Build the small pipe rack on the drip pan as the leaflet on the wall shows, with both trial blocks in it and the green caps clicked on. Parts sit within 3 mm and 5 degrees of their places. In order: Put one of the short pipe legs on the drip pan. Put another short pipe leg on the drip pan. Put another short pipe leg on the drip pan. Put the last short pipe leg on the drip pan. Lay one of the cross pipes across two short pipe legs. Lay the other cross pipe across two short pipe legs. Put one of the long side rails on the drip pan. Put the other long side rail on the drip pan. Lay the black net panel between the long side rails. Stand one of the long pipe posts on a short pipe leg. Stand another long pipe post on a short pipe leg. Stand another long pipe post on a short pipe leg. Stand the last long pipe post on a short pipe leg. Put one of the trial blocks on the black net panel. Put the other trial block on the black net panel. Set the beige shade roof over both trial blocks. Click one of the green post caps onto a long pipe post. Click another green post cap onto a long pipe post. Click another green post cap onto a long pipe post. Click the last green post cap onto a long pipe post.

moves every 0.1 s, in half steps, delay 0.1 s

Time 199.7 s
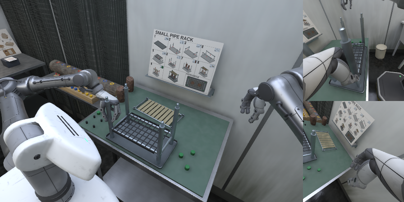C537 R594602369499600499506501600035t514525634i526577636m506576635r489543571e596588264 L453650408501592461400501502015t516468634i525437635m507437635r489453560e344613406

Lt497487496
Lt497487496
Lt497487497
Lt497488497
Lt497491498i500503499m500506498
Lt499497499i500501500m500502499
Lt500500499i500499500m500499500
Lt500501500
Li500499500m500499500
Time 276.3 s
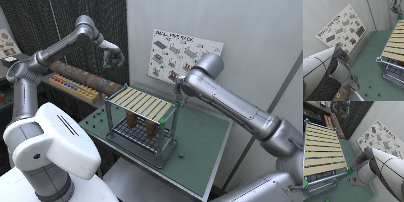C537 R534608394499600501477499597030t515528634i526574635m506574635r489543571e591584300 L454601456500600499413500451020t516475622i517424624m507453580r489457571e363597416

R501508496
R500514498
R500518498e502506500
R501524496e502506498
R501532496
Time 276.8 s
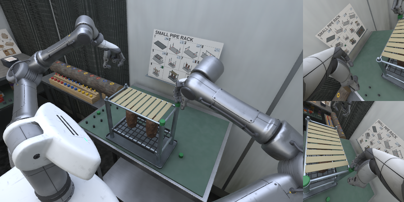C537 R535610393500600501476499597029t515528634i526573635m506573634r489543571e592584299 L454601456500600500413500451020t516474622i517424624m507453580r489457571e363597416

R503538497i500502502m501502502
R505540497
R505540497m501504503
R505542497i500505503m501505503
Rm501506503
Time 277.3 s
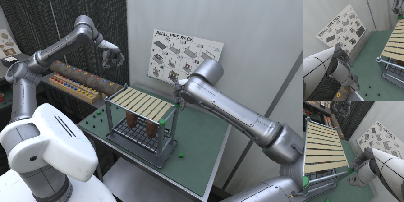C537 R534610393500600504476496597027t515528634i525570634m507571634r489543571e592585298 L454601455500600500413500451020t516474622i517424624m507453580r489457571e363597416

Ri501507503m501507504
hold
Ri501508503m500507504
R505534497i501508503m500508504 L495498503500498500500
R505512497i501509503 L475498513500492500500
R505490497m500507503 L452500522500486500500
R503474497492498498500 L425498530500480500500
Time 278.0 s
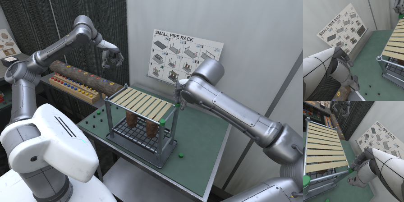C537 R535610393499600504476496597031t515528634i525574636m507575636r489543571e592585298 L451601457500600500414500449020t516475622i517424624m507453580r489457571e361597415

R504466491496490499500i501500500 L410496533502478500500
R511474480498480500500i500495498m500496498 L414496527502480500500
R521494472500472500500m500495498 L432496521502484500500
R531510470500466500500m500495498 L460498515502490500500
R533522471500462500500i500499500 L482500508
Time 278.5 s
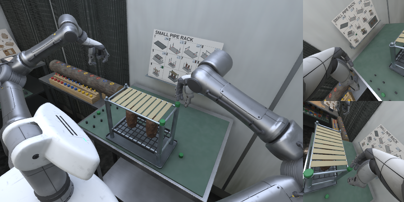C537 R536605391500600500466500594033t515528634i526576636m507577637r489543571e592584296 L432602465500600500424500436020t516475622i517424624m507453580r489457571e349596407

R531532472498462500500i500499500 L493500503
R527540473498464500500t500499500i500501500m500501500 L496498499500498500500
R522554474500472500500e515536481
R519572478500480500500e513534478
R511594486t500499500
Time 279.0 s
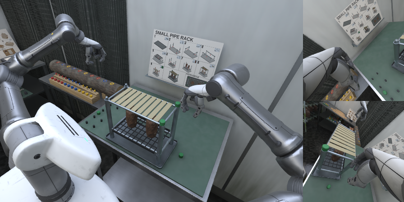C537 R545615384500600501436500577032t515527634i526575636m507575636r489543571e597593290 L428602467500600500426501433020t516475622i517424624m507453580r489457571e347596405

R506606493500496500500
R501610496
R500610498
R498610498
R499608496e507550495
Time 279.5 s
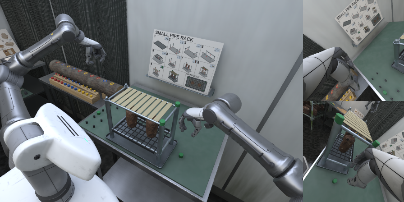C537 R547640382500600500432500573033t515526634i526575636m507575636r489543571e600606286 L428602467500600500426500433020t516475622i517424624m507453580r489457571e347596406

R501596496e505544497
R500576498e502534502
R498552498e502526502 Le505500503
R498526498500500500500
R499508496
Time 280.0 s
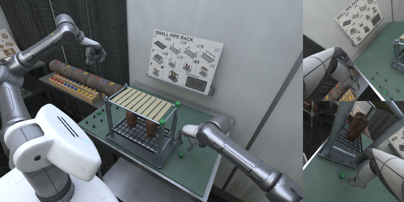C537 R546666382500600500432500573033t515526634i526575636m507575636r489543571e601616285 L428602467500600500426500433020t516475622i517424624m507453580r489457571e348596405

R501502496
hold
hold
hold
R494516492
R486534489
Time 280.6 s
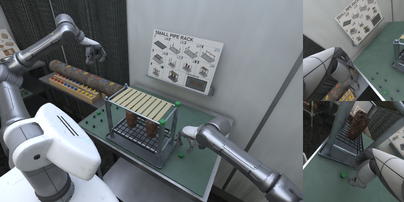C537 R547668382500600500432500573033t515526634i526575636m507575636r489543571e601617285 L428602467500600500426500433020t516475622i517424624m507453580r489457571e347595405

R486542489
R492540492
R497532493
R499522496
R498510498
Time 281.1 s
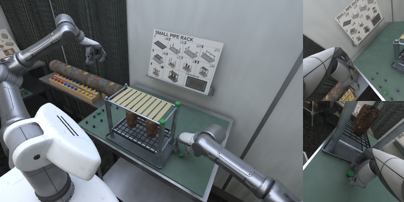C537 R544678380500600500432500573033t515526634i526575636m507575636r489543571e601622284 L428602467500600500426500433020t516475622i517424624m507453580r489457571e347595405

hold
hold
Rt500502500i500497500m500497500
Rt501506500i500494500m500494500
Ri500494500
Rt501505500i500494500m500494500
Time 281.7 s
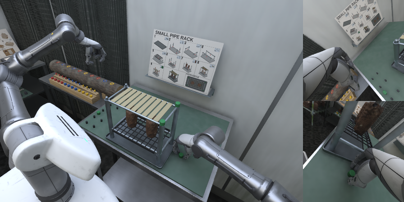C537 R544679380500600500432500573029t515528634i526573636m507573636r489543571e601623284 L428602467500600500426501433020t516475622i517424624m507453580r489457571e347595405

Rt501504500i500494500m500494500
Rt501504500i500494500m500494500
Rt501504500i500493500m500494500
Rt500501499i499498499m500498499
Rt501507498i499496498m499497498r500500499
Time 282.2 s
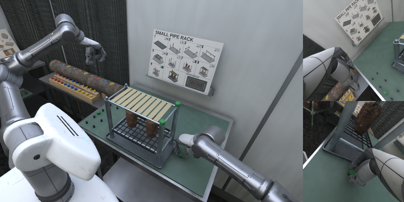C537 R544679380500600500432500573015t516533635i526565636m507565636r489543571e601623284 L428602467500600500426501433020t516475622i517424624m507453580r489457571e347595405

Rt501513496i498495498m499495497r500500497
Rt502516495i499493498m499494497
Rt501515496r500500497
Rt501514496i499492497m500493497r500500497
Rt501513496r500500497
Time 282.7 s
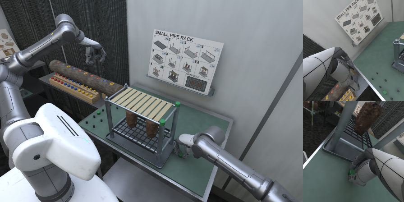C537 R544679380500600500432500573012t516536634i526564636m506564635r489543568e601623284 L428602467500600500426500433020t516475622i517424624m507453580r489457571e347595405

Rt501513496r500500497
R500496498t500513496r500501497
R500478498t500513496r500501497
R500454498t500513496r500501497
R500424498t500513496
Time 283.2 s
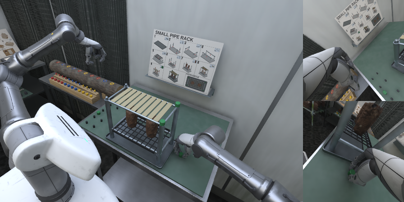C537 R544678380500600500432500573012t516535634i526564635m507564635r489544564e601622284 L428602467500600500426500433020t516475622i517424624m507453580r489457571e347595405

R501404496t500513496r500501498
R498394498t500513496
R498392498t500513496r500502499e494444507
R500390498t500513496e492442508
R500388498t500513496
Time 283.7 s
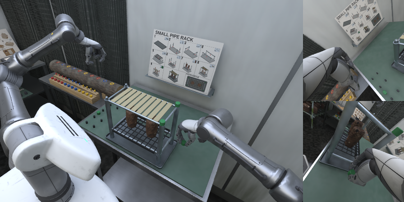C537 R544653380500600500432500573012t516535634i526564635m507564635r489546561e601609284 L428602467500600500426500433020t516475622i517424624m507453580r489457571e347595405

R500390498t500513496
R500390498t500513496
R493392503t500513496
R483396511500502500500t500513496
R466406525500504500500t500513496e478454552
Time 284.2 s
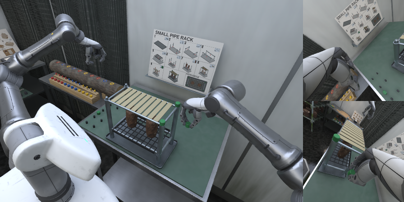C537 R544623381500600500432500573012t516535634i526564635m507564635r489547560e598596287 L428602467500600500426501433020t516475622i517424624m507453580r489457571e347595405

R448422539500506500500t500513496e470454567
R431448552500508500500t499513496e466464578
R421470560500510500500t499513496e462474586
R416486563500510500500t499513496e458478585
R413496564502510500500t499513496e454482584
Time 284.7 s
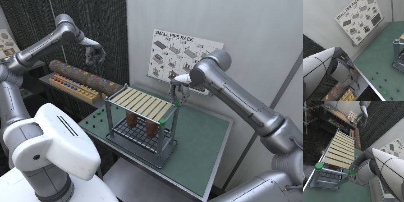C537 R529605393500600499436501577012t516535634i526564635m507564635r489547560e590585305 L428602467500600500426500433020t516475622i517424624m507453580r489457571e347595405

R413498564504510501500t499513496e451486581
R416498563502510500500t499513496e445486580
R416498563502508500500t499513496e437484578
R415500565502508500500t499513496
R415500565504510501500t499513496
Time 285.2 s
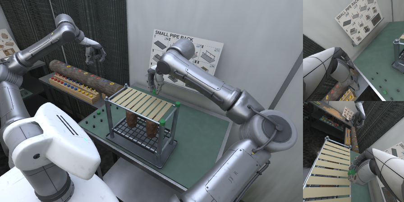C537 R508604409500600499443501582012t516535634i526564635m507564635r489547560e575580327 L428602467500600500426500433020t516475622i517424624m507453580r489457571e347595405

R416498563504510501500t499513496
R416498563502510500500t499513496
R418498563502510500500t499513496
R424500556504508501500t499513496e417492551
R436500547t499513496
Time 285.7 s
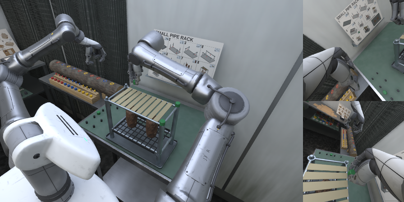C537 R482604429500600498451501587012t516535634i526564635m507564635r489547560e553577345 L428602467500600500426500433020t516475622i517424624m507453580r489457571e347595405

R458498531504502501500t499513496
R478498517502502500500t498513496
R492500506t498513496
Rt498513496
Rt498513496
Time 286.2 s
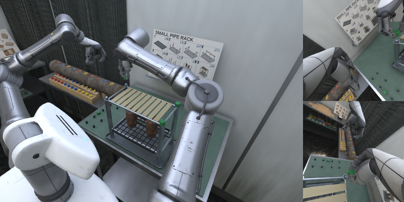C537 R471604437500600499453501588012t516535634i526564635m507564635r489547560e541575351 L428602467500600500426501433020t516475622i517424624m507453580r489457571e347595405

R501498496502500500500t498513496
R501498496t498513496
R501500496t498513496
R501512494504500501500t498513496
R502526492505500503500t498513496
